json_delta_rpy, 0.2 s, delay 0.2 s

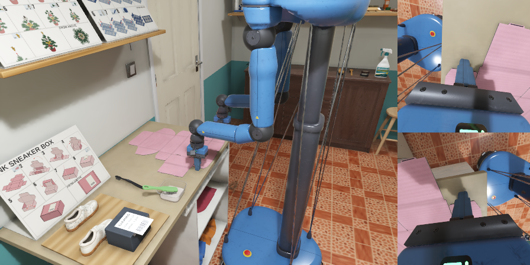R 364 -200 12, 0 -3 -100, -100 -3 0, 0. L 356 181 12, 0 3 -100, 100 2 0, 0. Base. Camera -153 1226 807, 38 -80 -46, -91 -41 -3

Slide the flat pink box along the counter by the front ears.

{"right": {"position": {"x": 0.0, "y": 0.5, "z": 2.2}}, "left": {"position": {"x": 0.6, "y": -0.7, "z": 2.2}}}
